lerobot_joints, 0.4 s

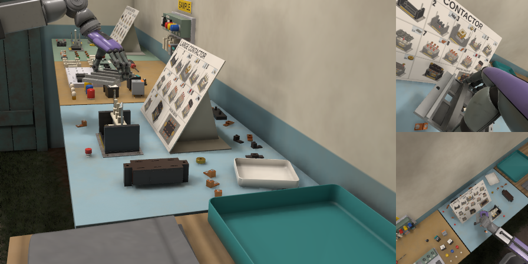R joints -36 101 100 -27 -76 48, 622 332 180, 0 0 -100, 98 -19 0, 93, tips 15 -8 122, 21 104 119, 4 102 123, -12 102 120, -28 97 101. Torso joints 618. Base. Camera 987 -987 479, -6 94 -34, 99 8 5
{"j1.pos": -36.3, "j2.pos": 101.2, "j3.pos": 100.1, "j4.pos": -27.2, "j5.pos": -75.6, "j6.pos": 48.1, "grip.pos": 100, "thumb_x.pos": 15.1, "thumb_y.pos": -7.7, "thumb_z.pos": 122.4, "index_x.pos": 21.2, "index_y.pos": 104.2, "index_z.pos": 118.7, "middle_x.pos": 3.5, "middle_y.pos": 101.6, "middle_z.pos": 123.1, "ring_x.pos": -12.3, "ring_y.pos": 102.1, "ring_z.pos": 119.7, "little_x.pos": -27.7, "little_y.pos": 96.5, "little_z.pos": 100.7, "t1.pos": 618.3, "forward.pos": 0.0, "left.pos": 0.0, "turn_left.pos": 0.0}

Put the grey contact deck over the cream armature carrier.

{"j1.pos": -20.8, "j2.pos": 101.9, "j3.pos": 69.7, "j4.pos": -3.1, "j5.pos": -64.2, "j6.pos": 4.8, "grip.pos": 86, "thumb_x.pos": 14.1, "thumb_y.pos": 25.3, "thumb_z.pos": 123.4, "index_x.pos": 21.2, "index_y.pos": 89.6, "index_z.pos": 122.6, "middle_x.pos": 3.9, "middle_y.pos": 89.1, "middle_z.pos": 123.9, "ring_x.pos": -12.4, "ring_y.pos": 98.8, "ring_z.pos": 120.6, "little_x.pos": -27.6, "little_y.pos": 96.6, "little_z.pos": 100.6, "t1.pos": 618.4, "forward.pos": 0.0, "left.pos": 0.0, "turn_left.pos": 0.0}
